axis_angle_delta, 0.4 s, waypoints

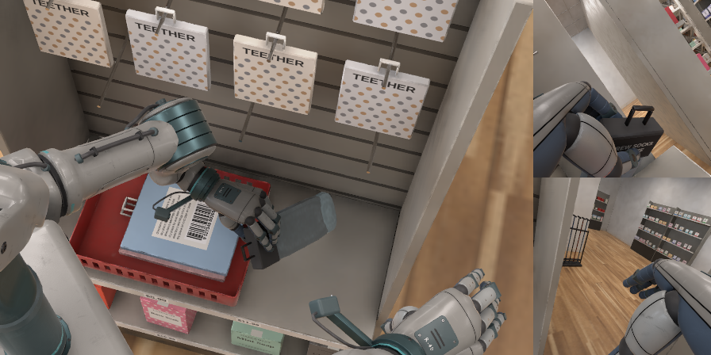R 450 -175 708, 38 31 -87, 93 -15 35, 93, tips 15 -10 122, 21 103 119, 4 105 123, -13 105 119, -28 102 98. L 449 171 187, 24 -61 -76, -40 65 -65, 20, tips 16 -27 122, 20 -63 123, 4 -61 123, -13 -60 119, -27 -58 108. Camera 88 -342 1664, 26 37 -89, 85 -53 3

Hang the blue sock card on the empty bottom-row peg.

right position: 0.0 0.0 0.0
left position: 1.8 -2.5 4.2; rotation: -0.46 0.50 0.73 24.8; gripper: 0.5; thumb: -0.2 -2.9 -1.2; index: -0.1 1.6 -0.5; middle: 0.0 1.0 -0.4; ring: 0.1 0.4 -0.1; little: 0.0 0.1 0.0
